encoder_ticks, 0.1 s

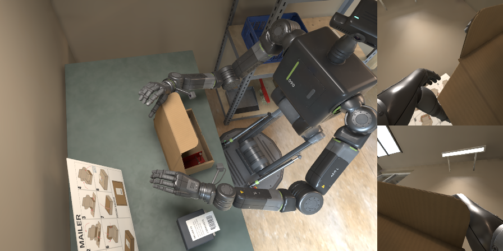R joints 28 10 2 85 121 -32 -95, 630 -172 1108, 83 54 -12, 11 4 99, 91, tips 15 -6 125, 21 99 126, 4 99 125, -13 99 122, -27 100 105. L joints 50 25 -45 71 -71 14 120, 683 69 1018, 61 -52 -60, -46 38 -80, 90, tips 15 6 125, 21 -99 126, 4 -99 126, -13 -100 121, -28 -99 105. Torso joints 332. Base. Camera 802 310 1960, -28 -37 -88, -89 45 9
2362,2157,2067,3013,3426,1681,965,91,15,-6,125,21,99,126,4,99,125,-13,99,122,-27,100,105,2618,2335,1537,2855,1235,2207,3418,90,15,6,125,21,-99,126,4,-99,126,-13,-100,121,-28,-99,105,332,0,0,2048

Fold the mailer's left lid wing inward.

2371,2178,2047,3037,3409,1712,1010,91,15,-7,125,21,99,126,4,99,125,-13,100,122,-27,100,105,2619,2335,1536,2855,1235,2207,3418,90,15,6,124,21,-99,126,4,-99,126,-13,-100,121,-27,-99,105,332,0,0,2048
